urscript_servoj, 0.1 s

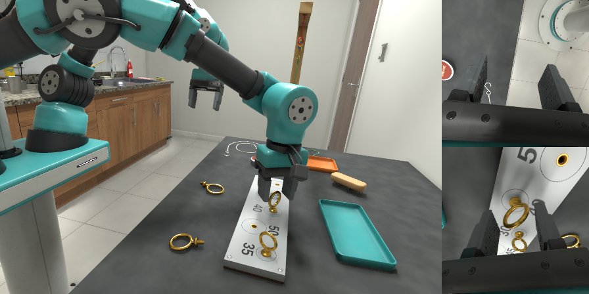R joints -21 67 61 -21 62 93, 771 2 69, -1 0 -100, -87 -50 0, 47. L joints -5 21 114 3 45 93, 519 227 200, 0 -38 -92, -100 0 0, 67. Camera 773 -498 331, -24 91 -33, 96 28 6
servoj([-0.3618, 1.1648, 1.0646, -0.3663, 1.0754, 1.6151]) # right
rq_move(127) # right
servoj([-0.0872, 0.3660, 1.9902, 0.0587, 0.7781, 1.6176]) # left
rq_move(72) # left

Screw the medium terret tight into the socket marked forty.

servoj([-0.3624, 1.1661, 1.0629, -0.3690, 1.0786, 1.1632]) # right
